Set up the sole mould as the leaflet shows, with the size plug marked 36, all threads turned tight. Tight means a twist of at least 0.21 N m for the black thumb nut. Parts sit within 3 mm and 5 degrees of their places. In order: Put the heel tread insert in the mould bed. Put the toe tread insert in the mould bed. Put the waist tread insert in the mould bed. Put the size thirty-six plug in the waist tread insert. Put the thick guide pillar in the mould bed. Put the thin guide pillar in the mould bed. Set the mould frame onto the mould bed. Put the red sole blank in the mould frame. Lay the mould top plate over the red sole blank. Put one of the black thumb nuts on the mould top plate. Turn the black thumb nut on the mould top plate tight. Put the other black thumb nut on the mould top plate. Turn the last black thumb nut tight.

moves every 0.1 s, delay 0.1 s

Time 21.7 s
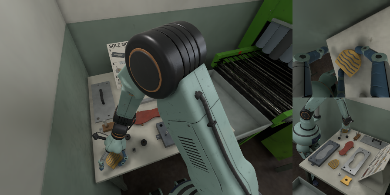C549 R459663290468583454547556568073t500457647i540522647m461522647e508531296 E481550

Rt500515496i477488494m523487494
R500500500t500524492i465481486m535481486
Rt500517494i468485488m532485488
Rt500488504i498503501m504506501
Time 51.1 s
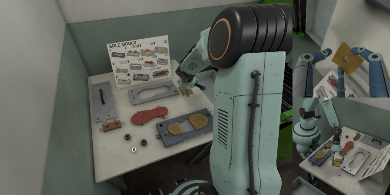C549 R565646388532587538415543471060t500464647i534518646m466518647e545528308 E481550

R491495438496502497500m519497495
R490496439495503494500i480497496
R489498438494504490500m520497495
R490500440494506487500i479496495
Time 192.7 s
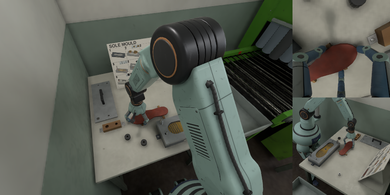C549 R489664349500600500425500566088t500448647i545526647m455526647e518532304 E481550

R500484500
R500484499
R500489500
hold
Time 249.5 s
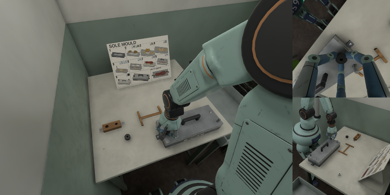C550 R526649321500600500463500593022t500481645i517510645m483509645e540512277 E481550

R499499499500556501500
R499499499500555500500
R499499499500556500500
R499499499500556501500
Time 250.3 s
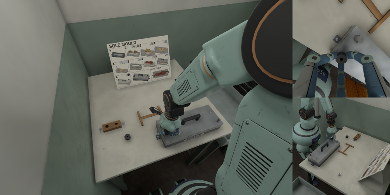C549 R526649321500600500596500527022t500481645i517510645m484509645e540512277 E481550

R499499500500555501500
R499499500500556501500
R500499500500555500500
R500499500500555500500
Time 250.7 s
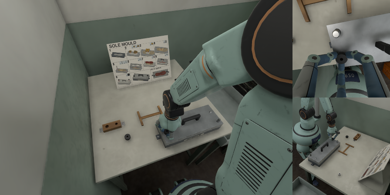C549 R526649320500600500585500447022t500481645i517510645m484510645e540512277 E481550

R500499500500551500500
R500499500500532500500
R500499500500513500500
hold
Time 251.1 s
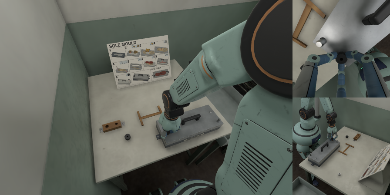C549 R526649321500600500549500413022t500481645i517510645m484510645e540512277 E481550

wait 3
R501498500
hold
hold
Rt500512495i484490491m514492492
R501498499500499500500t500501500i499500500m501500500
Rt500498500i502501500m498501500
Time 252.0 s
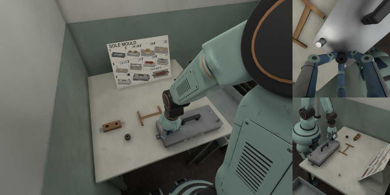C549 R526649320500600500549500413024t500479646i518510646m483510646e540511277 E481550

R501499500500496500500t500497499i503502500m497502500
R500499500500477500500t500493500i506504500m493504500
R500499500500458500500t500492500i506504500m492505500
R500500500500448500500t500495501m494504501
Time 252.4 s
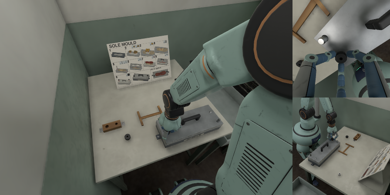C549 R526648320500600500568500427035t500474646i522513646m478512646e540511277 E481550

R500500500500447500500i503501501m497502501
R500500500500447500500
R500500500501446500500
R500500500501446500500
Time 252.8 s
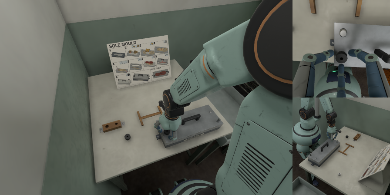C549 R526648320500600500600500507044t500470647i526515647m474515647e540511277 E481550

R500500500500446499500
R500500500500447499500
R500500500500448500500
R500500500500447500500
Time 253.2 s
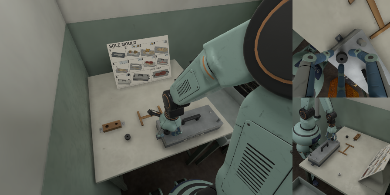C549 R526648320500600500564500577044t500470647i526515647m474515647e540511276 E481550

R500500500500448500500
R500500500500447499500
R500500500500447499500
R500500500500447500500
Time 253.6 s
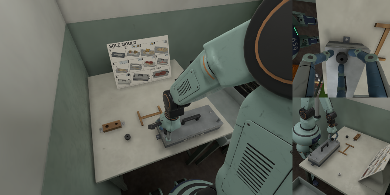C549 R526648320500600500489500599044t500470647i526515647m474515647e540511277 E481550

R500500500500447500500
R500500500500446499500
R500500500500450499500
R500500500500469500500
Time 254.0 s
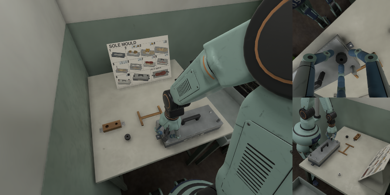C549 R526648320500600500428500570044t500470647i526515647m474515647e540511277 E481550

hold
hold
hold
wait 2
R500501501
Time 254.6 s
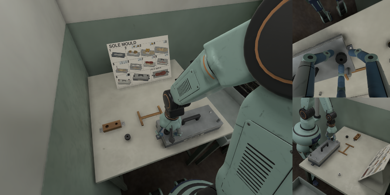C549 R526648320500600500417500555044t500470647i526515647m474515647e540511277 E481550

hold
hold
hold
Rt500506500i494497500m505497500
R500501500500501500500t500512500i489494500m511494500
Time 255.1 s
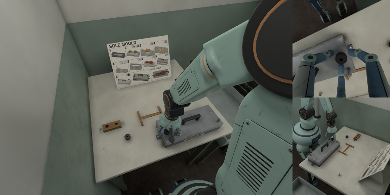C549 R526649321500600500417500556042t500472647i525514647m475515647e540511277 E481550

R500501500500503500500t500512500i489494500m511494500
R500501500500508500500t500503499i495497498m505497498
R500500500500527500500t500510495i485492492m513492493
R500501500500548500500t500520489i474486483m524485484
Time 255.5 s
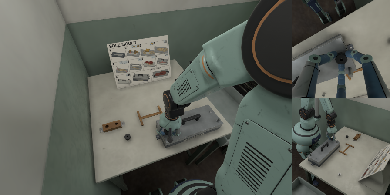C549 R526649321500600500429500571025t500480646i518509647m482511646e540512277 E481550

R500500500500557500500t500524486i468484477m529481478
R500499500500558501500
R500499500500559501500i469485478
R500499500500559501500
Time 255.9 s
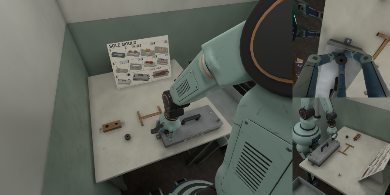C549 R526649321500600500508500600022t500482645i517508646m483511646e540512278 E481550

R501499500500560501500
R501499499500560500500
R501499499500558500500
R501499499500555501500
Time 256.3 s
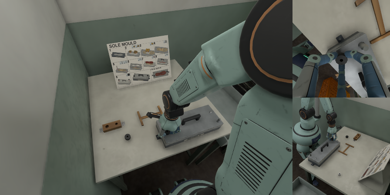C550 R526649321500600500583500556022t500482645i518508646m484511645e540512277 E481550

R501499499500534501500i468487478m527480479
R501499499500512500500
hold
hold
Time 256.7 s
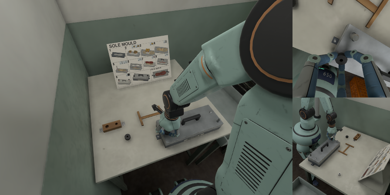C549 R526649321500600500596500528022t500482645i518508646m483511645e540512278 E481550

R500499498500516500500
R500499498499530500500
R501499499499523500500
Ri467488478m526479479
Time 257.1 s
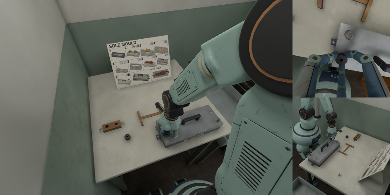C550 R526649321500600500600500500022t500482645i518507646m484511645e540512278 E481550

hold
hold
R500499498500509500500i467490478m526478479
R500499498500517500500
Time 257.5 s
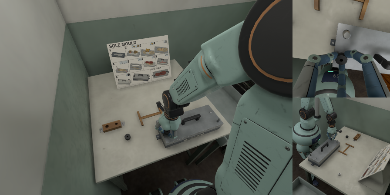C549 R526649321500600500600500497022t500482645i518507646m484512645e540512278 E481550

R500499499500513500500
Ri465492478m524476480
hold
hold
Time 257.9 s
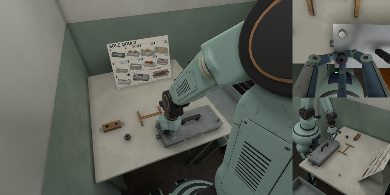C549 R526649321500600500599500483022t500482645i519506646m485513645e540512278 E481550

R501499499500506500500i464493478m523474480
R501499499500511500500
R500499499500509500500i464494477m523474479
hold
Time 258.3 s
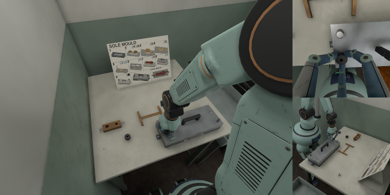C550 R526649321501600500597500474022t500482645i519506646m485512645e540512278 E481550

Rt501522487i463495477m523473479
hold
Rt501517491i470493483m521480484
Rt500506497i490498496m507492496
Rt500499500i501500500m499500500
Rt500497500i502502500m497501500
